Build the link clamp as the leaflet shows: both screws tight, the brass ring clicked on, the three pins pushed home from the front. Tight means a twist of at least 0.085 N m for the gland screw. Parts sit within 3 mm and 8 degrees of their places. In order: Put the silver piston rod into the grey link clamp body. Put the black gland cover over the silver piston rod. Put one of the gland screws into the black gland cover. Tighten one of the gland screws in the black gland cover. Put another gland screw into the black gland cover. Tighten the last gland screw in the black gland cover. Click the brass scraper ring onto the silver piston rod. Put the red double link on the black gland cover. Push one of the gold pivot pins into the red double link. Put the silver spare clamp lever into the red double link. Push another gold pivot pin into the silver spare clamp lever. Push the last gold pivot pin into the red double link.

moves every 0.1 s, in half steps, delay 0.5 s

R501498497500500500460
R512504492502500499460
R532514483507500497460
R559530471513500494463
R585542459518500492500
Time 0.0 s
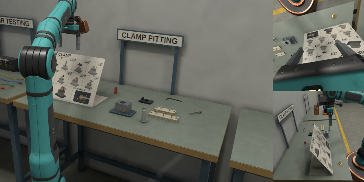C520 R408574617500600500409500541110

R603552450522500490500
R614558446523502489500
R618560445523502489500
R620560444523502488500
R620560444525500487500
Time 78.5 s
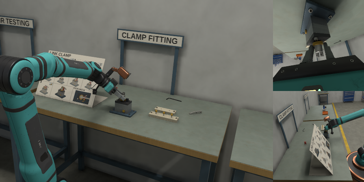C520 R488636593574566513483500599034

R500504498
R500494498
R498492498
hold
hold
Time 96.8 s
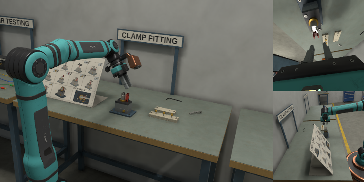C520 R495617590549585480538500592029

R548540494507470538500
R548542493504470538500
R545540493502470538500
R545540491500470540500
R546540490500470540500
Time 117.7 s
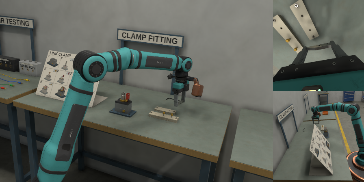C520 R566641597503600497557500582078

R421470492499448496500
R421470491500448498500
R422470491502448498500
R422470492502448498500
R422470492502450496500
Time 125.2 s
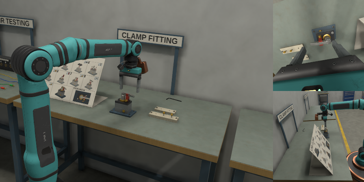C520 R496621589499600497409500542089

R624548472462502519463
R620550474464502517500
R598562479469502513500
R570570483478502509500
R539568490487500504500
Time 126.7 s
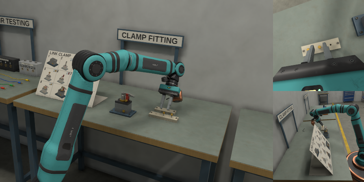C520 R544643579475584452411500545029

R498524499
R498514499
hold
hold
R498498499500500500471
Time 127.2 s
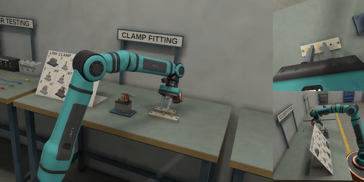C520 R544646580475584452411500545029

hold
hold
hold
R498494499
R498484499
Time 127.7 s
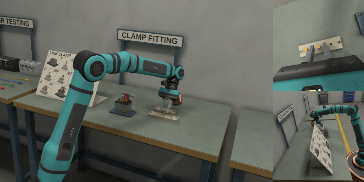C520 R544648580475584452411500545020

R498472499
R498466499
R498468499
R498476501
hold
hold
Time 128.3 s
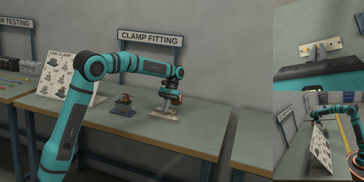C520 R544647580475584452411500545010

hold
hold
R498474499
R493448498501500498500
R480418498511500495500
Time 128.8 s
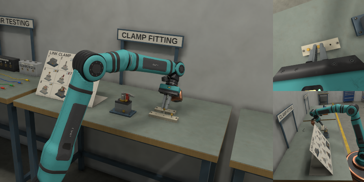C520 R544643580475584452411500545010

R464406498520500490500
R449418499531500484500
R437440499538500480500
R430464500543500477500
R428476500545500478500
R428482501547500476500
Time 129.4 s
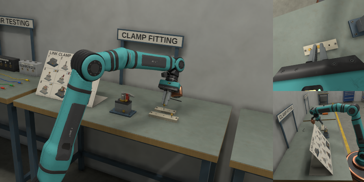C520 R542635580476586454411500545010

R427484501547498477500
R427484502546498476500
R426484502547498477500
R428484501547500478500
R427484501547500477500
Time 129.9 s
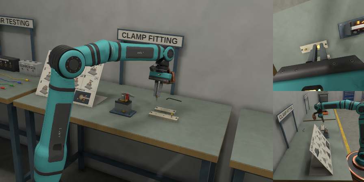C520 R530625580489597478411500545010

R428482499547500478500
R427480500546498477500
R427480501547498477500
R427480500547498478500
R426478500545498478500
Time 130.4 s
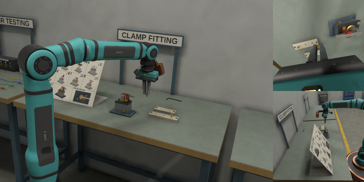C520 R515622580506599513410500544010

R427478498546498479500
R426478498546500478500
R427482498547500479500
R428492501546500478500
R433508501546498477500
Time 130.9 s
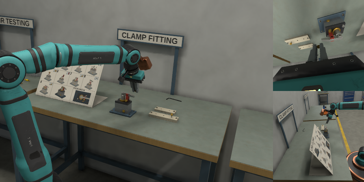C520 R502619580520590540410500544010

R445538505539498482500
R459562507530500486500
R479568509
R492560509507500496500
R500538506
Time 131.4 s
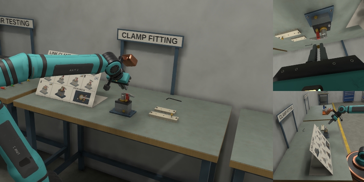C520 R486617581532566568410500543010

hold
hold
hold
hold
hold
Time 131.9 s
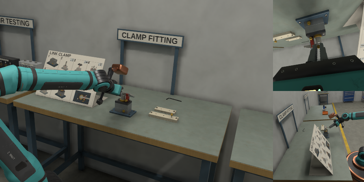C520 R481628583536555576410500543010

hold
hold
R502500499
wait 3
R501498502
R503500503
R504500505
R504500505
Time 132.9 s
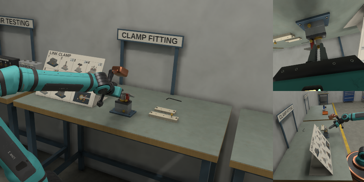C520 R481629583536555576410500543010

R505498506
R504498507
R504498507
hold
hold
hold
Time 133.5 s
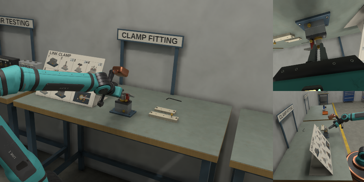C520 R482629584536555576410500543010

hold
R503498503
R505498506
hold
R503498503
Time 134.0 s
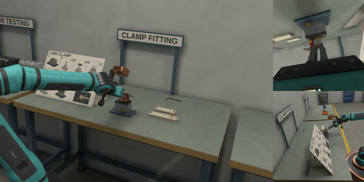C520 R483629585536555576410500543010

hold
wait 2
R504498507
R507498515
R510498521
R510498521
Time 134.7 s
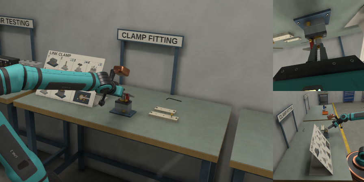C520 R483629586536555576410500543010

R507498515
hold
hold
hold
hold
R502498499502500499510
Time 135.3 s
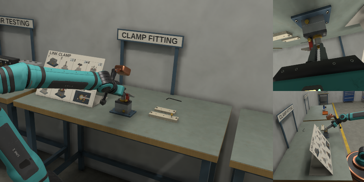C520 R485629589536555576410500543010

R502498499502500499508
hold
hold
hold
R499498498
hold
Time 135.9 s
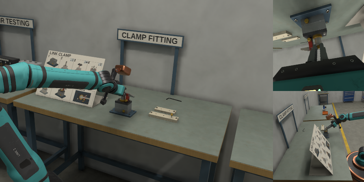C520 R485629590536555576410500543020

hold
R496476493
R497452487498500501500
R507428478491500505500
R523422472479498510500
R545444472469498516500
R562472477461498519500
R574502484457498520500
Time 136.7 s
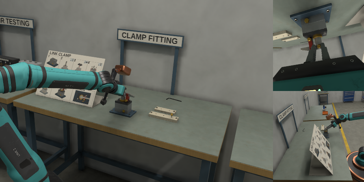C520 R485629589536554576410500543018

R579516487455498520511
R580524487453498521500
R579526487453498520500
R579526487453498520500
R579524486453498519500
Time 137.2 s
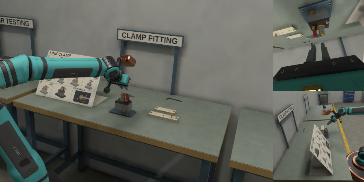C520 R490617585531567568409500541018

R579524486453498520500
R578522486453498519500
R577522486454498519500
R576520484453498518500
R576520486454498519500
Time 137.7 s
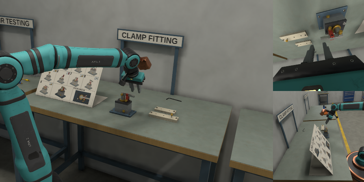C520 R507622583517590541408500540029

R575520486453496518500
R577518486453496518500
R576518486453496517500
R576516486453498518500
R576516486453498518500
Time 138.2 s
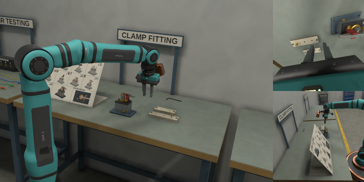C520 R523626580504599510408500538029

R575516486453498517500
R573522487453498518500
R565538489459498515500
R553552491466498512500
R533558493477498507500
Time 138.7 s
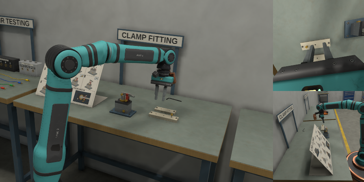C520 R539630577492597479407500536029

R515550495
R504532497
hold
hold
hold
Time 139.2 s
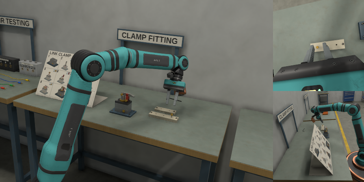C520 R552636575482587454406500535029

hold
hold
hold
hold
R496496499
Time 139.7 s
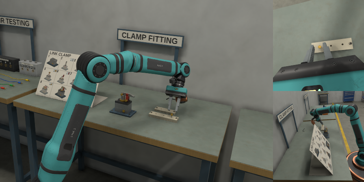C520 R554643575481584449406500535029

hold
hold
R496510501
R496522501
R496528501
R496524499
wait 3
R498498498500500500471
hold
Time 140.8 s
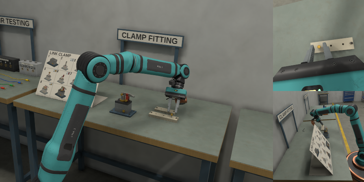C520 R554646575481584449406500535029

hold
hold
R498496500
R498484500
R498472500
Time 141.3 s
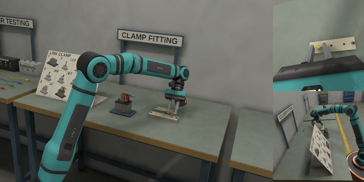C520 R554648575481584449406500535019

R498464498
R498466498
hold
hold
hold
hold
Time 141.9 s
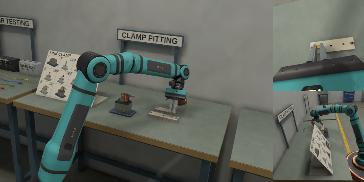C520 R554645575481584449406500535010

R484492499508500497500
R469488499517500493500
R449480501530502488500
R435474502540502484500
R427472503545502483500
R423470503547502483500
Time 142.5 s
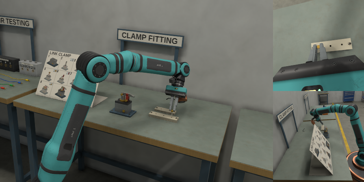C520 R554643575481584449406500535010

R422470503549504482500
R422468503549504482500
R421466503549504481500
R421466503549504482500
R420464504548502480500
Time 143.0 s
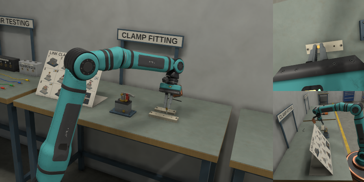C520 R543639575489594469407500535010

R422464503550502480500
R421462504550502479500
R422462503548504480500
R422462500548504479500
R421462501548504479500
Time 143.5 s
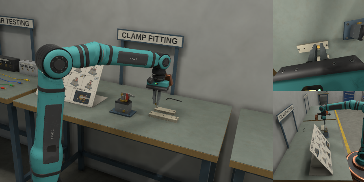C520 R530634576499600498407500538010

R422460500548502480500
R423458500548502478500
R422458500548502479500
R422462499548502478500
R422472501548504478500
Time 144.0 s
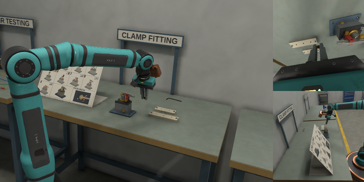C520 R514627577513594531408500540010

R428488503546502479500
R440520508539502482500
R456550509530502486500
R478564511
R491560508
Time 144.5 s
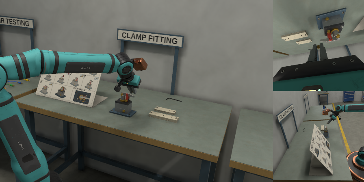C520 R499620577527576559409500541010

R500538506503500500500
R500520503
hold
hold
hold
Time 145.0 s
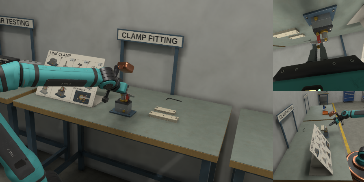C520 R488625579536555575410500543010

hold
hold
hold
R502498499
hold
hold
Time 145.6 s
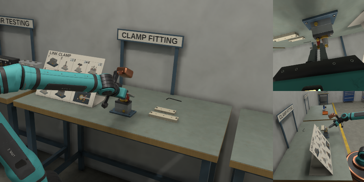C520 R488629580536554576410500543010

hold
R503500500
R504500502
R504500505
R504498505
R504498507
R504498507
R504498507
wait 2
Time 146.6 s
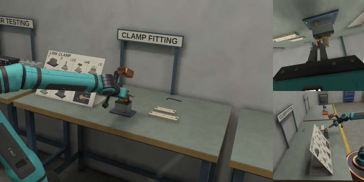C520 R488629581536554576410500543010

hold
hold
R501498502
R502498506
hold
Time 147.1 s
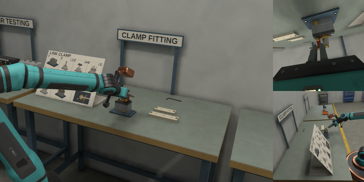C520 R489629582536554576410500543010

hold
R501498502
hold
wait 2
R502500506
R506500513
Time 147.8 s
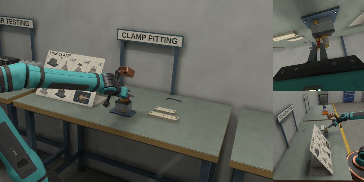C520 R489629583536554576410500543010

R510498518
R511498519
R507498515
hold
hold
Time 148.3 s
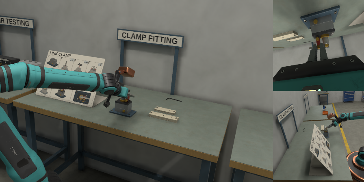C520 R490629584536554576410500543010

hold
R501498502
R502498499502500499510
R502498499502500499508
hold
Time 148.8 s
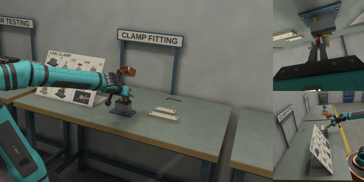C520 R491629586536555576410500543010

hold
hold
hold
R492504481
R484514466500500500482
R483534465
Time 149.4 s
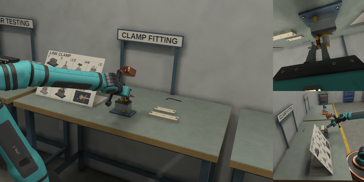C520 R491629586536554576410500543018

R485550476
R496548495
R503534510
R507516515
R507506515
R505502509
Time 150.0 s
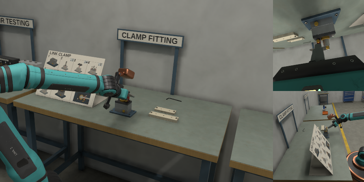C520 R489633582536554576410500543000

hold
R501498502
hold
hold
R490490482498500501500
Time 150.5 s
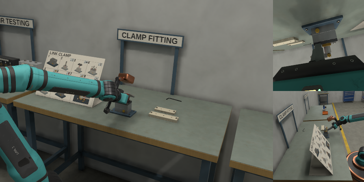C520 R490638584536554576410500543000

R479476463497500503500
R466440448493500504500
R462406446488502505500
R461388451487502506500
R465390459485502507540
R472408466488500505540
R479430476491500505540
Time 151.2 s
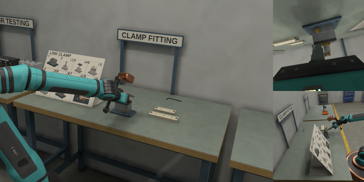C520 R488635580535556575410500543000

R487458485494500502540
R494478492497500503540
R497492497500500500540
R502496499500500500540
R502498499500500500520
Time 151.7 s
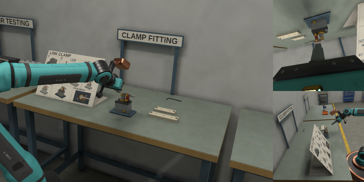C520 R481617573534563570410500543000

hold
hold
hold
R502518512503500497460
R503536526507500496460
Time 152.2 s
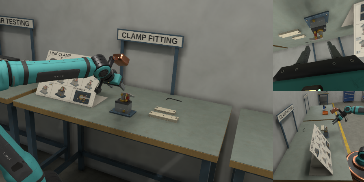C520 R480613572533564569410500543060

R507562543512498495460
R509578555515498493472
R509578555515500493500
R510568549513500494500
R509546539
R510528533
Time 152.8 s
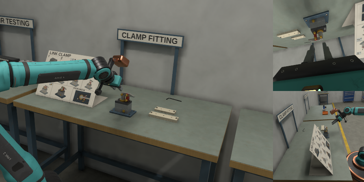C520 R480616574534562570410500543017

R509512526
R507504520502500499500
R505500512
hold
hold
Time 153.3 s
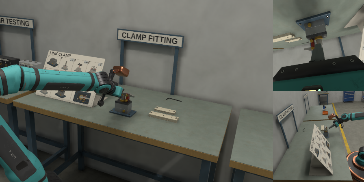C520 R483630585536555576410500543000

hold
R493494480
R486484462498500501500
R483458443493500504500
R485434436488500505500
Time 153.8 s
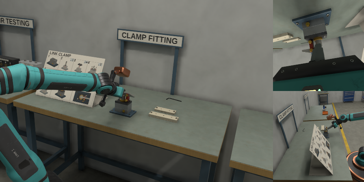C520 R484631587536554576410500543000

R489420438485500507500
R493422443485500507540
R496434454487500506540
R496450467491500505540
R498470478494500502537
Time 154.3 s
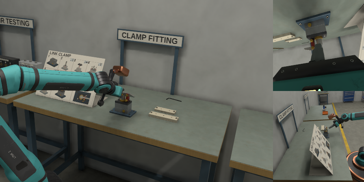C520 R482627582535556575410500543000

hold
hold
hold
hold
R500498500
